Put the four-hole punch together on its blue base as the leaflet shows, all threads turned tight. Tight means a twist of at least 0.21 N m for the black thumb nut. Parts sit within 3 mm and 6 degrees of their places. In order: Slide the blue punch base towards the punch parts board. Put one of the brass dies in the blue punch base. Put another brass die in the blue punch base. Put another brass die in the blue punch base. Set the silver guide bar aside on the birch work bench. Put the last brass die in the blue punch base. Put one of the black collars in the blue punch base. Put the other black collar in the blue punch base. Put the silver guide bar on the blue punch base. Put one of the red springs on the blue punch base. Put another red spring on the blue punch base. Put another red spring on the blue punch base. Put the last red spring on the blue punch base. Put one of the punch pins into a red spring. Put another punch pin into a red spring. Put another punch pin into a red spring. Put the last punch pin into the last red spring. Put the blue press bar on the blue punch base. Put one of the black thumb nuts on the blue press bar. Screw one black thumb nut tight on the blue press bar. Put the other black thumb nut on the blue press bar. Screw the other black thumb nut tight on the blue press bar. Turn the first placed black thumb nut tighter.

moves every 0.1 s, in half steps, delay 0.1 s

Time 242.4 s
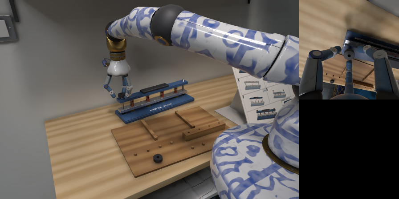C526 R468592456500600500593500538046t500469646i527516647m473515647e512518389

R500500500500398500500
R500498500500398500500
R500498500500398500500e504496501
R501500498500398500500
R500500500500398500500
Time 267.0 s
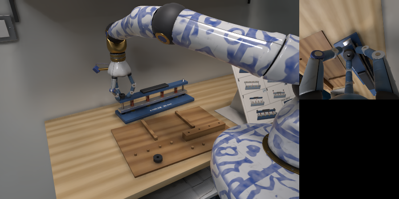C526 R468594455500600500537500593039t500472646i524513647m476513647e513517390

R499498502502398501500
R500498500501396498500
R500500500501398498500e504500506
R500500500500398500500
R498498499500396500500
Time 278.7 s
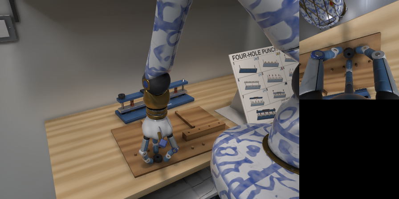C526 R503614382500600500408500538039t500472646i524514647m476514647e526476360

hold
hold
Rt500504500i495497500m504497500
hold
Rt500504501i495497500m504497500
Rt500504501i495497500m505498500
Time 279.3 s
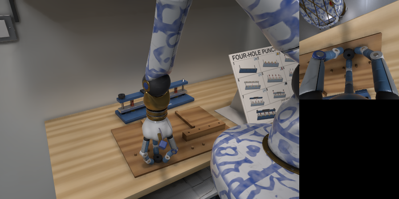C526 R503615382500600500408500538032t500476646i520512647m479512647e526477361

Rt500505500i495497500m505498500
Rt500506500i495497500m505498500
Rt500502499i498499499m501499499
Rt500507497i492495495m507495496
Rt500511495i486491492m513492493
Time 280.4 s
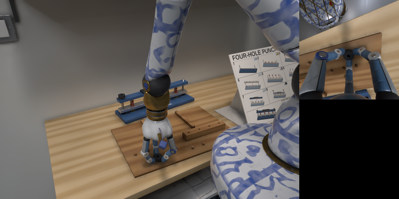C526 R503615382500600500408500538023t500480646i516510646m484510646e526477361

R501474503
R508468518
R513468539
R517470560
R522470575
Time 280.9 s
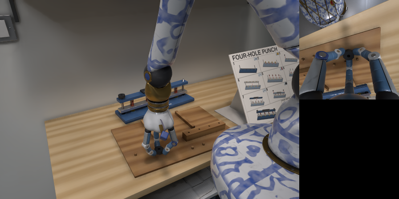C526 R504609386500600500408500538023t500480646i516510646m484510646e530473361

R529470586
R530470593
R531470596
R531472596501498498500
R531474596e510508534
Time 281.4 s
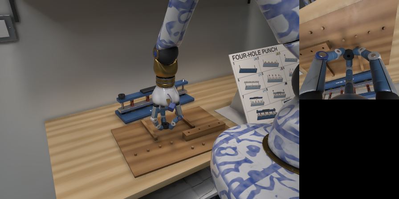C526 R512600410500600500408500538023t500480646i516510646m484510646e537471371

R531474598
R530474598
R531474598
R531476596
R531476596i485489491m515490491
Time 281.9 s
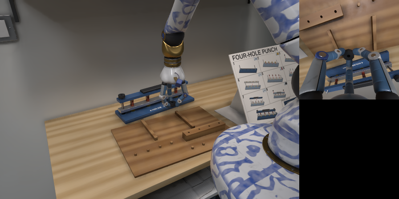C526 R520593436500600499407501538023t500480646i516510646m484510646e541475382

R531476598502498501500
R531478598
R531480598
R531480598
R532480599
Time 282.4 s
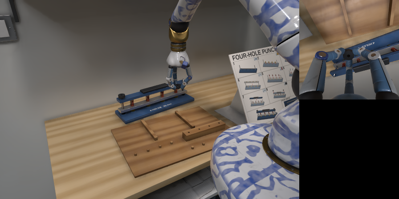C526 R528587463500600499407500537023t500479646i516509646m484510646e545482396

R532482599
R530486593
R527488586m514490492
R523492573502498501500
R519498561
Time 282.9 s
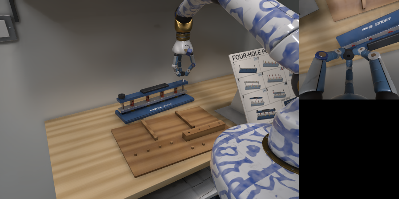C526 R535583486500600499407501537023t500479646i516509646m484510646e551499412

R512510541
R506518524
R501514509
hold
hold
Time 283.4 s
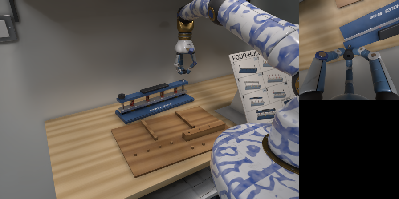C526 R539585498500600499407500536023t500479646i516509646m484510646e554511420

hold
R496508499
R494518498
R496522499
R498522499
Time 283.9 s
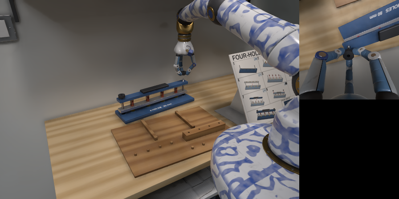C526 R538587498500600500407500536023t500479646i516509646m484510646e554511419

R500520500i484489491m513489493
R500516500
R500512500
R500508500
R500510500
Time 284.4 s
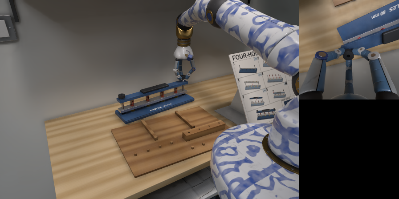C526 R538591498500600500407500536023t500479646i516509646m483509646e553513420

R500512500
hold
hold
R502500501
R502488501
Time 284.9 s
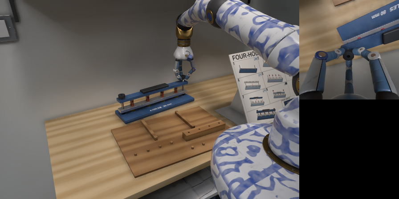C526 R538592498500600500407500536022t500479646i515509646m483509646e553513420

R500478500
R500470500i486489491m515490492
R500472500
R500476500
R501484498
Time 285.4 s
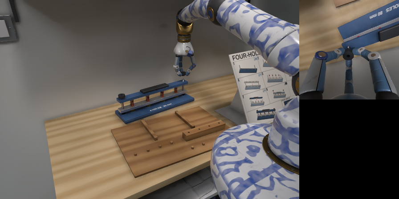C526 R538586498500600500407500536023t500479646i515509646m483509646e554511419

hold
hold
hold
R500512500
R502524501
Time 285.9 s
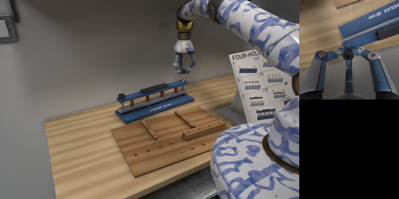C526 R538585498500600500407500536023t500479646i516509646m483509646e554510419

R502526501
R500522500e491510501
R500520500
R500518500
R500512500
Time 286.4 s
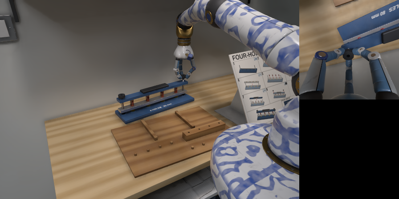C526 R538591498500600500407500536023t500479646i516509646m483509646e553513420

R500508500
R500506500i486488492
R500506500
hold
hold
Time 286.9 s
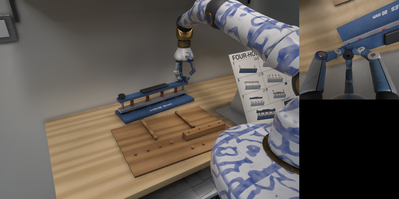C526 R538593498500600500407500536023t500479646i516508646m484509646e553514420

Rt500516493i484488490m516489491
R500500500500506500500i483488489m516489490
R500500500500542500500
R500500500500578500500
R500500500500594500500
R500500500499598502500
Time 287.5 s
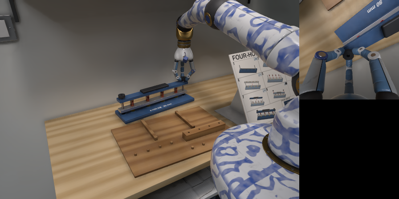C526 R538593498500600500422500562022t500479646i516508646m484509646e552514420

R501500498499598502500
R501500498500596500500
R501500498500598500500
R499500497500598500500
R499500497499598502500
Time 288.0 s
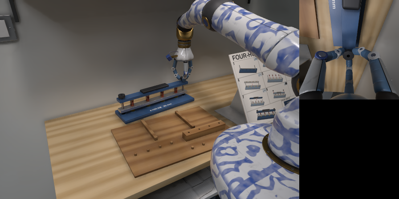C526 R538593498500600500502500600022t500479646i516508646m484510646e550515419

R499500497499598502500t500516493m516487490
R497500497500598500500e483506495
R497500497500590500500t500512495i487490493m512490493
R497500497500556500500t500504499i495496498m504496498
Rt500499500i500499500m499500500
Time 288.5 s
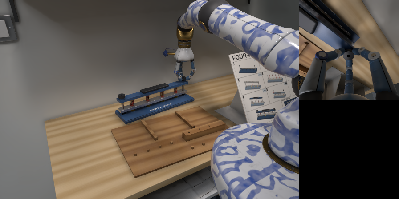C526 R539593498500600500580500560023t500480646i516509646m484510646e547517418

Rt500498500i501500500
R496500499499500502500t500498500i501500500m498500500
Rt500497500i501500499m498500500
Rt500494500i506503499m495501500
Rt500492500i510506499m490503500
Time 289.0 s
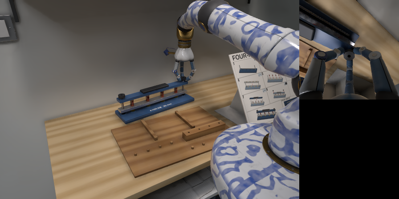C526 R538593498500600500585500552029t500477647i519510647m482513646e547517418

R500500500m490504500
Ri504503500m494503500
Rm499501500
hold
hold
R502496501
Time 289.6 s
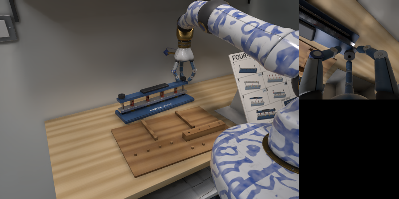C526 R538593498500600500585500553047t500469647i527516646m473516646e547517418

R504494501501492498500
R504496501501458498500
R502498501500422500500
R502498501500406500500
R502500501500402500500
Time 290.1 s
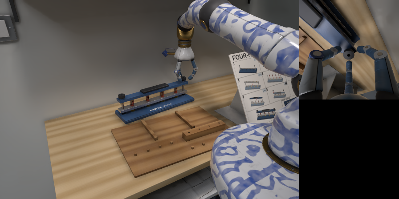C526 R539592498500600500558500582046t500469647i527516646m473516646e548516419

R500500500500402500500
R500500500500402500500
R500500500500402500500
R498498499500400500500
R500498500502400501500
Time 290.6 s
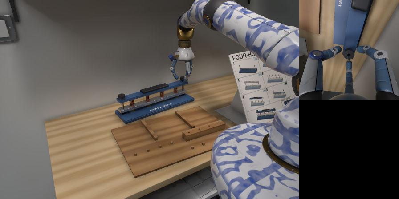C526 R539593498500600500469500595046t500469647i527516646m473516646e551515420

R500500500502402501500e503496499
R500500500501402498500
R498500499501402498500
R500500500500402500500
R501500498500402500500
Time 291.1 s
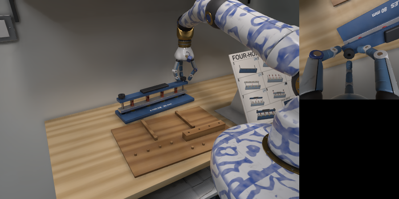C526 R538593498500600500405500532046t500469647i527516646m473516646e553514420

R501500498501402498500
R498498499501400498500
R500498500500402500500
R501500498500402500500
R501500498502400501500
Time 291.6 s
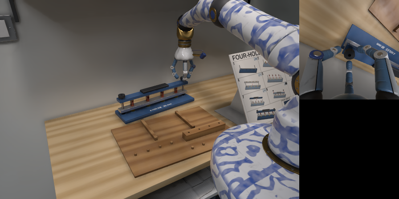C526 R538593498500600500418500443046t500469647i527516646m473516646e556513421

R500500500503402499500
R500500500501402498500
R501500498500410500500
R503500499500442500500
hold
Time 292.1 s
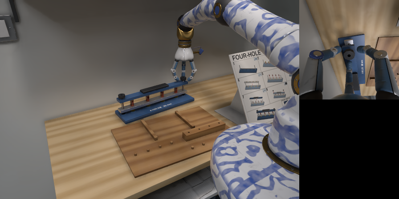C526 R538593498500600500485500401046t500469647i527516646m473516646e559512421

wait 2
R500500500
R498500499t500503500i498499500m502499500
Rt500508500i494496500m507496500
Rt500512500i490494500m510494500
Rt500507500i490494500m509494500
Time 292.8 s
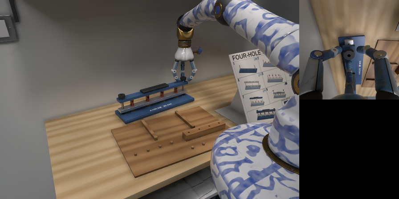C526 R538593498500600500494500400041t500472647i525515646m475515647e560512421

Rt500505500i496498500m504497500
Rt500501500
Rt500508497i492496496m508496496
Rt500514494i484491492m515491492
R500500500500506500500t500513494i485491492
R500500500500540500500
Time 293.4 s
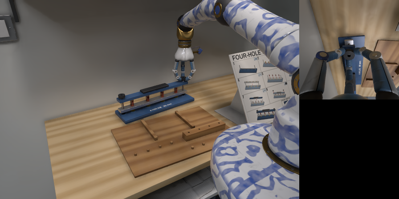C526 R538593498500600500494500400024t500481647i518510646m483510646e560512421

R498498499500578500500
R497498501499596502500t500512494i485491492m515491492e483502495
R499498502499600502500t500514493i483490490m516489490
R499498502500598500500t500516492i480489489m518488489
R499498502500598500500i479489488m518487489
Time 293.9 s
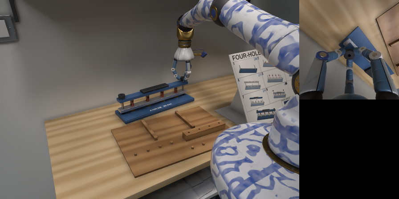C526 R538593498500600500433500426023t500481646i518510646m484511646e557512421

R499498502500600500500t500516492
R499498502500598500500
R499498502499598502500
R500498500499598502500
R500498500500598500500t500517492m516486489
